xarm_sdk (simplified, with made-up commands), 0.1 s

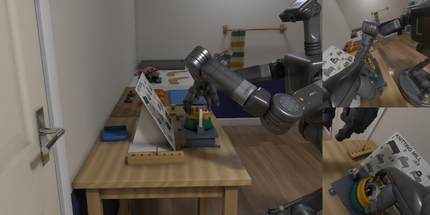R 521 31 138, 1 1 -100, 92 40 2, 89, tips 15 -4 124, 25 100 125, 6 100 125, -10 42 57, -22 42 52. L 470 193 217, -36 -10 -93, -8 99 -8, 17, tips 15 -24 124, 15 -69 125, 7 -43 74, -10 -40 66, -22 -39 60. Base. Camera 613 1304 498, 5 -96 -26, -100 -5 -2
right.set_servo_cartesian([521.4, 31.2, 138.1, 179.0, -0.2, 113.5])
right.set_gripper_position(788)
right.move_thumb(15.1, -4.1, 124.3)
right.move_index(24.6, 99.9, 125.1)
right.move_middle(5.8, 99.9, 125.2)
right.move_ring(-10.3, 42.4, 56.5)
right.move_little(-22.2, 41.6, 51.5)
left.set_servo_cartesian([469.9, 192.5, 217.5, -175.0, -21.7, -177.4])
left.set_gripper_position(150)
left.move_thumb(15.2, -24.3, 124.5)
left.move_index(14.9, -69.2, 125.0)
left.move_middle(6.7, -43.2, 74.0)
left.move_ring(-10.1, -40.4, 66.0)
left.move_little(-21.7, -39.3, 59.5)
base.move(0.0, 0.0, 0.0)

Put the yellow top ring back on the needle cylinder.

right.set_servo_cartesian([521.7, 30.2, 146.9, 178.9, -0.2, 113.6])
right.set_gripper_position(850)
right.move_thumb(15.2, -12.3, 123.3)
right.move_index(23.8, 106.5, 124.1)
right.move_middle(5.8, 106.8, 125.2)
right.move_ring(-10.3, 40.4, 62.5)
right.move_little(-21.2, 39.6, 56.5)
left.set_servo_cartesian([492.0, 169.7, 213.2, -175.0, -21.9, -177.5])
left.set_gripper_position(149)
left.move_thumb(15.3, -24.1, 124.5)
left.move_index(14.7, -69.5, 125.0)
left.move_middle(6.6, -43.5, 73.4)
left.move_ring(-10.2, -40.6, 65.7)
left.move_little(-21.1, -39.1, 59.5)
base.move(0.1, 0.0, 0.0)
